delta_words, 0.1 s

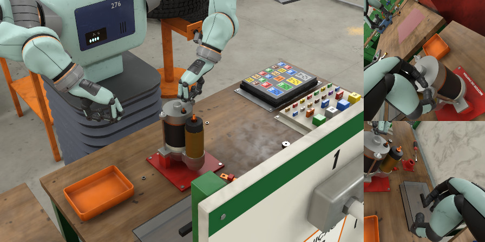R -186 544 726, 1 100 0, 98 0 -20, 8, tips 15 25 91, 15 54 92, 6 36 62. L 3 613 908, 0 100 0, 70 0 71, 0, tips 15 -29 90, 16 -47 92, 6 -37 59. Base. Camera 795, -2 60 80, 100 3 0

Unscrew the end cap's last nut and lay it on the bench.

R right 0 open 1t500500500i500500500m500500500 L right 1 away 1 ccw 24 close 1t501492496i502508495m500500498 B500500500
